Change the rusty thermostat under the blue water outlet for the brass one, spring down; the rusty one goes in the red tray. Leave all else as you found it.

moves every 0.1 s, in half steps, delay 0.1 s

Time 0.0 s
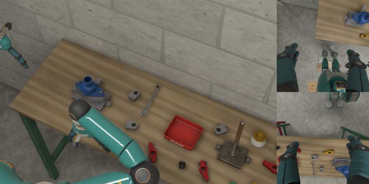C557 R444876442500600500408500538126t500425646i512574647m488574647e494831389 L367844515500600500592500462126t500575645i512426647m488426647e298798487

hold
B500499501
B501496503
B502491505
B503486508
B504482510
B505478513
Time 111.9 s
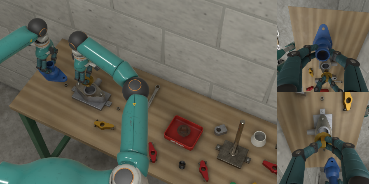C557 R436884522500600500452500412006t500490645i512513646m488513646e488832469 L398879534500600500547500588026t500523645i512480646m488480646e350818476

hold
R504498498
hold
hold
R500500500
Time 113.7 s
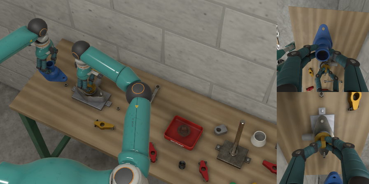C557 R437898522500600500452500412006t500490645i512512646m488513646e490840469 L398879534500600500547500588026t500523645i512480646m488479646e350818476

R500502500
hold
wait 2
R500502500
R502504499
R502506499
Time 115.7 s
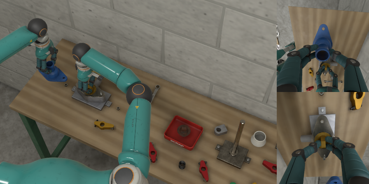C557 R437900522500600500452500412032t500475650i512523650m488525651e490841469 L398879534500600500547500588026t500523645i512480646m488479646e350818476

Rt500466496m500539496
Rt500481495i500522495m500522495
Rt500488495i500510497
hold
R500496500t500496498i500502499
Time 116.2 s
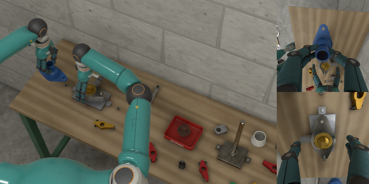C557 R437901522500600500452500412126t500426646i512573647m488573647e490841469 L398879534500600500547500588026t500523645i512480646m488479646e350818476

R500490500t500499499
R500482500
R500474500
R500468500t500500501e499476498
R500466500
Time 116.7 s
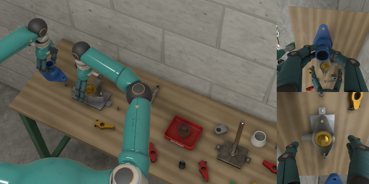C557 R437897522500600500452500412126t500424645i512574647m488574647e490838469 L398879534500600500547500588026t500523645i512480646m488479646e350818476

R500470500
R500480500t500501500
R500488500
hold
hold
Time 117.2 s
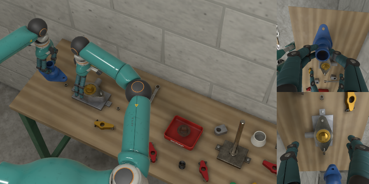C557 R437891522500600500452500412126t500425646i512574647m488574647e490835469 L398879534500600500547500588026t500523645i512480646m488479646e350818476

hold
R512500493t500508500i500492500m500492500
R526502485t500512500i500488500m500488500 L502498499
R546504476t500511499i500489499m500490499 L511498495
R564504466t500508499i500489499m500491499 L523500492
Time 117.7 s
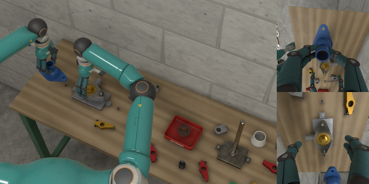C557 R442891519500600500452500412109t500436646i512562647m488563647e497836468 L399879533500600500547500588026t500523645i512480646m488479646e350818476

R581506455t500507500i500489500m500490499 L542500486
R590508451t500506500i500487500m500489500e600496464 L559500481
R584512453498502501500t500506500i500487499m500488500e588496462 L574500475
R571518461t500506500i500488495m500488497e570504466 L583500471
R549528473t500507500i500487488m500488492e546512476 L587502470
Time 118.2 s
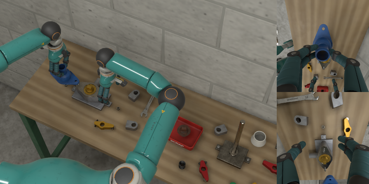C557 R464894507500600500451500413082t500446646i512543645m488546646e522836459 L416879528500600500547500588026t500523645i512480646m488479646e360818478

R528532484t500508500i500487486m500487486e528510484 L586500472
R510542493t500509497i500489490m500488488 L576506474500502500500
R498546501t500510493i500490495m500489492 L565508479
R491544504t500510489i500491498m500490496 L548512484
R493538503t500513487m500494499 L531514491499500498500
